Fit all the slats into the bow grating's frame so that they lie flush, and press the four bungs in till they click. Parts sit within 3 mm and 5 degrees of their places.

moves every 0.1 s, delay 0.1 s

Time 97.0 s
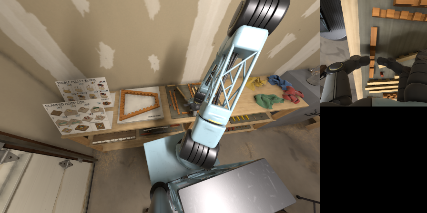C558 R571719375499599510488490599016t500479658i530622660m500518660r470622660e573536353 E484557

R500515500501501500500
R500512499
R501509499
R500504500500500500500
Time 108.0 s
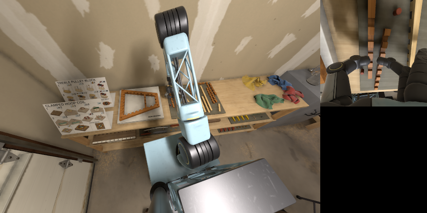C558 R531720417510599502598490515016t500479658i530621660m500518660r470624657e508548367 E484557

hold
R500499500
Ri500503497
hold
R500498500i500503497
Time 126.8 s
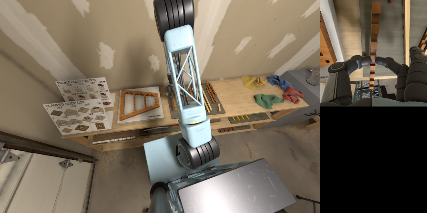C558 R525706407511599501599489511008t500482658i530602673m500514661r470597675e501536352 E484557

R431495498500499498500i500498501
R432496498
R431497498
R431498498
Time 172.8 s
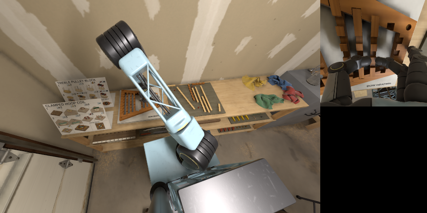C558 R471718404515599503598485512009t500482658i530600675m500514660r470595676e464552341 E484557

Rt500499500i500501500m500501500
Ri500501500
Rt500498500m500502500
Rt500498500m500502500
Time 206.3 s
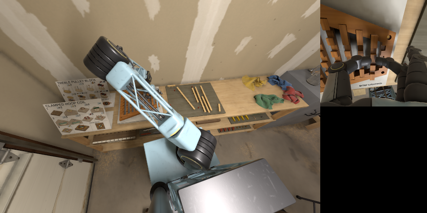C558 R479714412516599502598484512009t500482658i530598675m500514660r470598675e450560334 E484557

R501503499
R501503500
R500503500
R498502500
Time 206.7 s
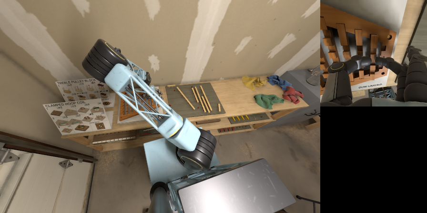C558 R479715412518598503598482512009t500482658i530598675m500514660r470598675e449562333 E484557

R498502500500500501500
R500503500500500503500
R502505500499500505500
R503505501499500506500
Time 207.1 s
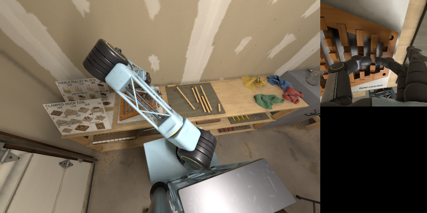C558 R479716412516599503598484512009t500482658i530598675m500514660r470598675e450562335 E484557

R502505501499500506500
R502505500499500506500
R502505500500500505500
R501502501500500503500
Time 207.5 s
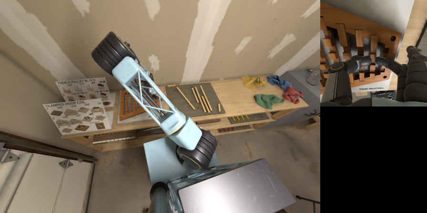C558 R479719412507600501599493513008t500482658i530598675m500514660r470598675e459558342 E484557

R501500500
hold
hold
Rt500503498m500495498
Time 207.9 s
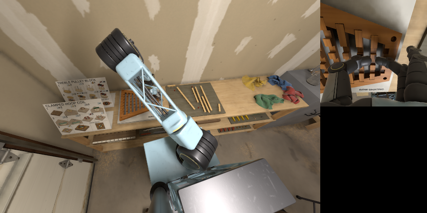C558 R479719412505600501599494513008t500482658i530598675m500514660r470598675e460558343 E484557

Rt500501500m500499500
Rt500499500m500501500
hold
Rt500498500m500502500
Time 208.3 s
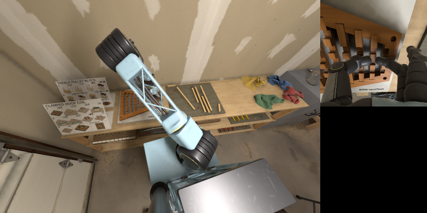C558 R479719412506600501599494513009t500482658i530598675m500514660r470598675e459558343 E484557

Rt500498500m500502500
Rt500497500m500503500
Rt500497500
Rt500497500
hold
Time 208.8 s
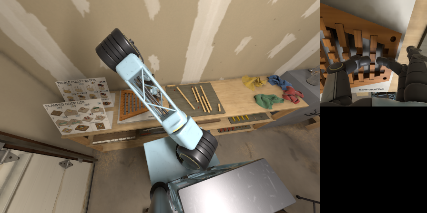C558 R479719412506600501599494512015t500479658i530598675m500518660r470598675e459558343 E484557

R500498500t500498500
R500491500
R504482501t500500501i500506497r500506497
R515473502500499500500t500501500i500514491r500515491
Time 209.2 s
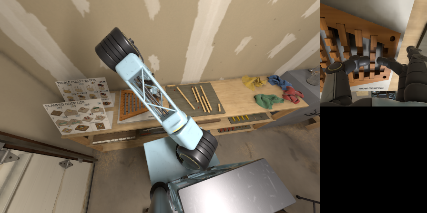C558 R479717412506600501599494513017t500478658i530598675m500518660r470599675e460557342 E484557

R529472503500497499500i500519487m500501500r500519487
R548479505500495499500i500517488r500516488
R561487507500493499500t500501500i500514490r500511491
R569492508500492499500i500509493r500509493e537488521
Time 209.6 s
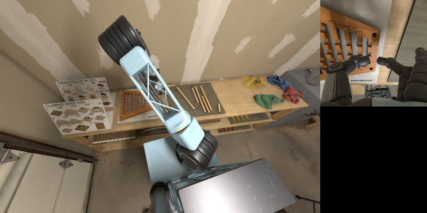C558 R494707413506600502598493518017t500478658i530618663m500518660r470617663e467549342 E484557

R569494507500492499500
R568496507500493499500
R569498508500493498500i500501499r500501499
R570501507500493498500
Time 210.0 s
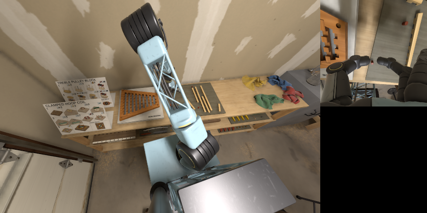C558 R523705416507600503595492529016t500479658i530624658m500519660r470624657e484544351 E484557

R568504507501493499500
R568506507501493499500i500502498
R565510507500493499500i500502498r500502498
R554514505500494499500
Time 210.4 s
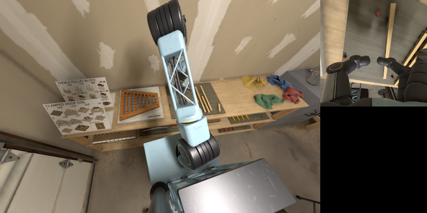C558 R551707418509600504592490539016t500479658i530623659m500519660r470623659e503543361 E484557

R540518504501496499500
R524523502501498499500i500503497r500503497
R512526500
R504522500
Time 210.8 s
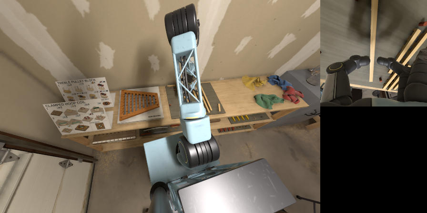C558 R566715420509599505589490544016t500479658i530623659m500519660r470623659e518548369 E484557

R501515500
R500507500
hold
hold
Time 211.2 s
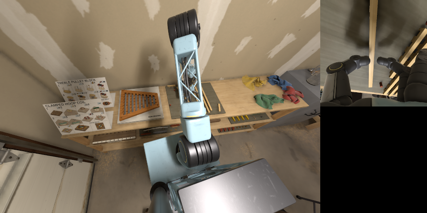C558 R567721420510599505589489544016t500479658i530623659m500519660r470623659e521552373 E484557

hold
R500500500500499500500
hold
hold
R499503499
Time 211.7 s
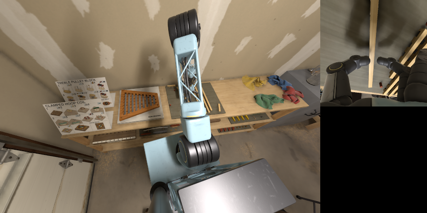C558 R567721420510599505589489544016t500479658i530623659m500519660r470623659e522552373 E484557

R499507498
R499510498
R500510499
R500508499
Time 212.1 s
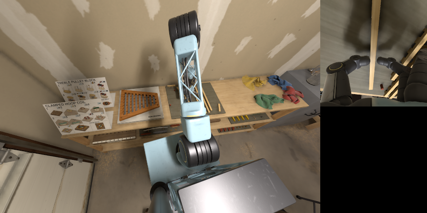C558 R566724419510599505589489544016t500479658i530623659m500519660r470623659e523554374 E484557

R500506500
hold
hold
Rt500502500i500502498m500498500r500502498
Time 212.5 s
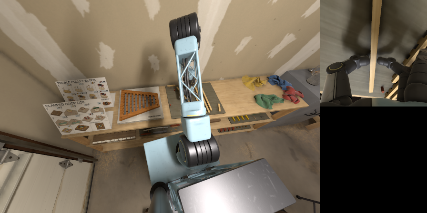C558 R566726419510599505589489544016t500479658i530623659m500519660r470622659e523555375 E484557

Rt500505500m500495500
Rm500495500
Rt500504500m500495500
Rt500499500m500499499
Rt500500499i500501499m500496498r500501499
Ri500499501r500499501
Rt500502499i500498502r500498502
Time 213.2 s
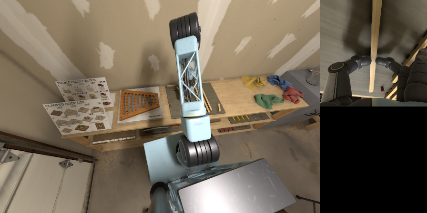C558 R566726419510599505589489544009t500482658i530620661m500514660r470620661e523555375 E484557

Ri500497502r500497502
hold
Ri500498501r500498501
R500499500i500495503r500495503
R500493500i500493505m500496498r500493505
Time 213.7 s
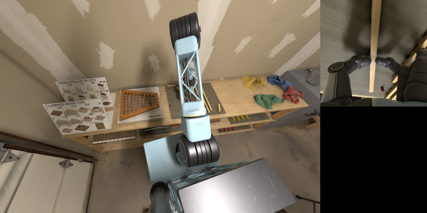C558 R566726419510599505589489544009t500482658i530617663m500514660r470617663e523555375 E484557

R500485500t500503498i500492505r500492505e491491493
R499474499i500493505r500493505
R497466499500499500500i500495503r500495503
R488464497500496500500
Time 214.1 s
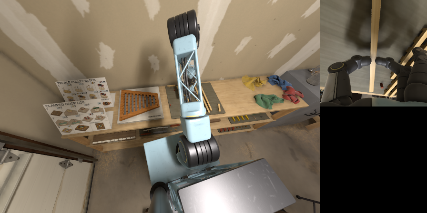C558 R566720419509599505589489544009t500482658i530609669m500514660r470609669e521552372 E484557

R477467495500493499500
R460476491500488499500
R445486488500484499500
R439492487500481499500
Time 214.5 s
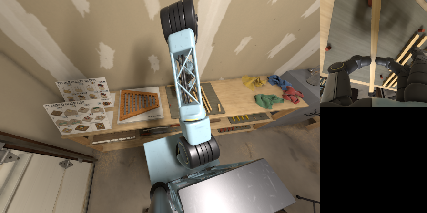C558 R557707417509599507584489553009t500482658i530606670m500514660r470606670e513541362 E484557

R437494486500481499500
R437495486500481500500
R436496486500481500500
R437497486500481500500
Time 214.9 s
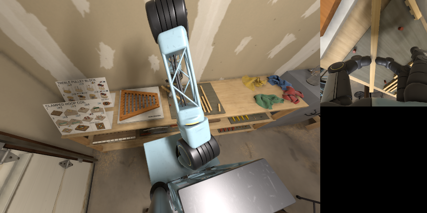C558 R531704412509599510566487574009t500482658i530606670m500514660r470606670e502536352 E484557

R436498486500481500500
R437499486501481500500
R438500486501481500500e473499479
R437502486501481500500
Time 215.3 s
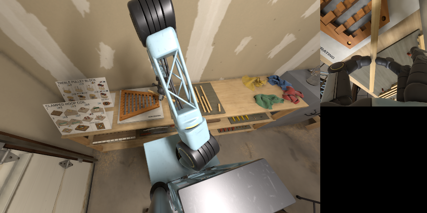C558 R504704406506599512544486589009t500482658i530606670m500514660r470606670e491534343 E484557

R437503486500481500500
R437505486500481501500
R439506486501481501500
R440507486501481501500
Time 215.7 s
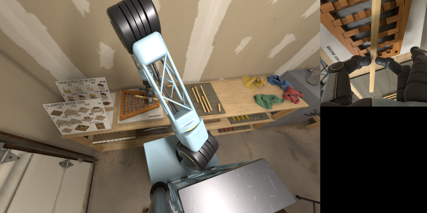C558 R478705401503599514517485597009t500482658i530606670m500514660r470606670e479535336 E484557

R442506487501482500500
R453508490500486500500
R467511493500490501500
R483514496500494501500
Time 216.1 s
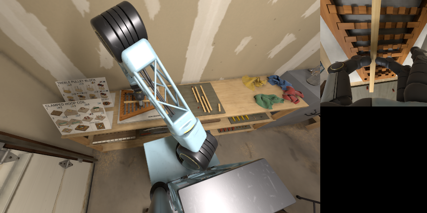C558 R454708396500599516493484598009t500482658i530606670m500514660r470606670e469539331 E484557

R494512499
R499508500
hold
hold
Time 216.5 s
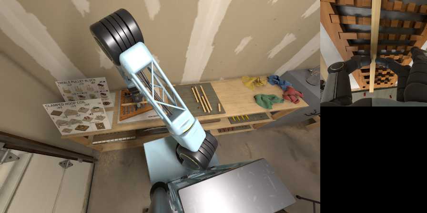C558 R449713395498599516487484598009t500482658i530606670m500514660r470606670e467542333 E484557

hold
hold
hold
R501501500501500500500
R500503501503500501500
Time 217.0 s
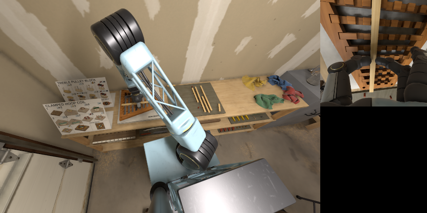C558 R449713395498599516488484598009t500482658i530606670m500514660r470606670e467542334 E484557

R500504501504500501500
R500504501
R500505500
R500505500
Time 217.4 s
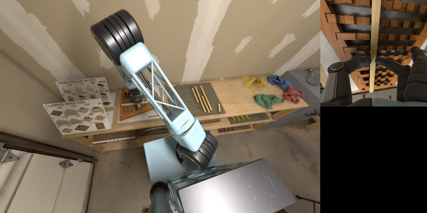C558 R449714396497598520488480597009t500482658i530606670m500514660r470606670e467543334 E484557

R501505500
R501505500
R500505500
R500504501
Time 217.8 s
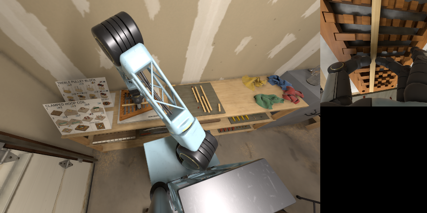C558 R449717396497598520488480597009t500482658i530606670m500514660r470606670e466545336 E484557

R500503500
R500502499
R500502498498500500500
R500503499496500499500
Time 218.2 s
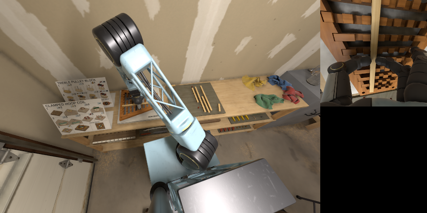C558 R449718396497598520488480597009t500482657i530606670m500514660r470606670e466545336 E484557

R500503500495500499500
R500500500500500500500
R500500499501500500500
hold
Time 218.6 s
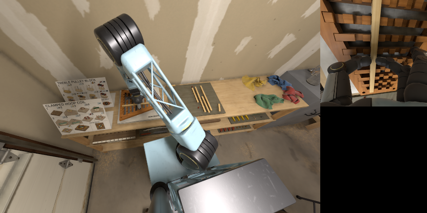C558 R449718396498599516488484598009t500483657i530606670m500515660r470606670e466545337 E484557

hold
hold
hold
R500496499499500500500
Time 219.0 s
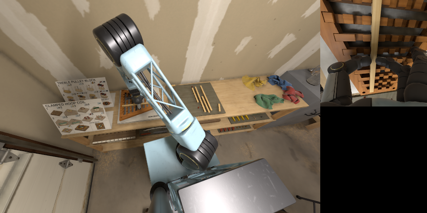C558 R449718395498599516488483598009t500483657i530606670m500515660r470606670e466545337 E484557

R501492499
R501489499499500500500
R500490499
R500494500
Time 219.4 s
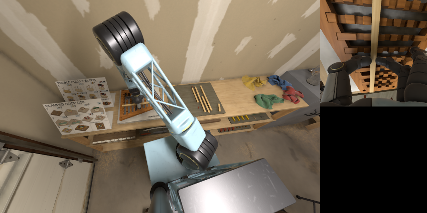C558 R449715395498599515488485598009t500483657i530606670m500515660r470606670e467544336 E484557

hold
hold
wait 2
R500500501501500500500
R501501503503500501500
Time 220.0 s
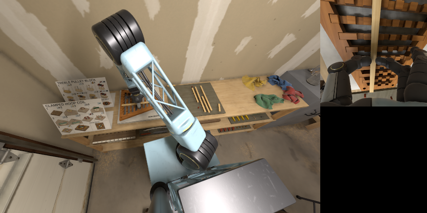C558 R449714395498599515488485598009t500483657i530606670m500515660r470606670e467543335 E484557

R501503503
R501504502
R500504501501499500500
R499504500
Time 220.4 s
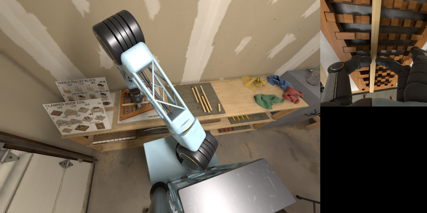C558 R450715396497598518488482598009t500483657i530606670m500515660r470606670e467543335 E484557

R500503499
R500504499
R500505500
R499505500
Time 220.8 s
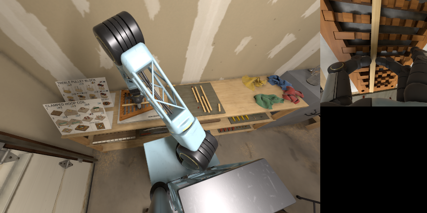C558 R450716396497598518487481597009t500482657i530606670m500514660r470606670e467544336 E484557

R499504500
R499502498
R500501498499500500500
R500502499497500500500
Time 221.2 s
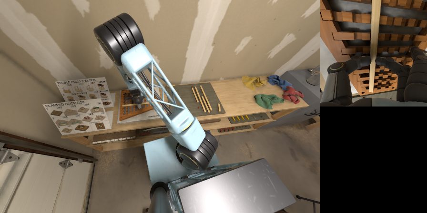C558 R450718396497598518487482597009t500482658i530606670m500514660r470606670e467545337 E484557

R500503501495500500500
R500503502494500499500
R499503501495500499500
R499502501
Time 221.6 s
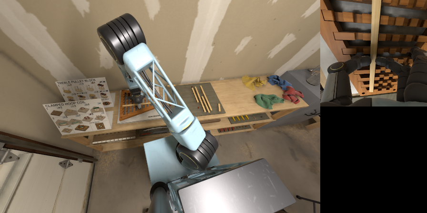C558 R450719396498599513487487598009t500482657i530606670m500514660r470606670e467546339 E484557

hold
R500500500501500500500
hold
hold
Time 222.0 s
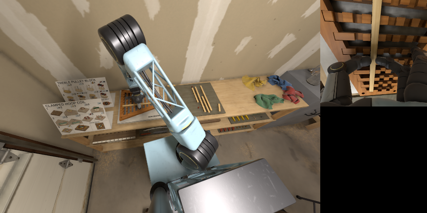C558 R450719396498599511487489599009t500482657i530606670m500514660r470606670e467547340 E484557

hold
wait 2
R500500499501500500500t500501500m500497499
Rt500501500m500499500
Rt500499500m500501500
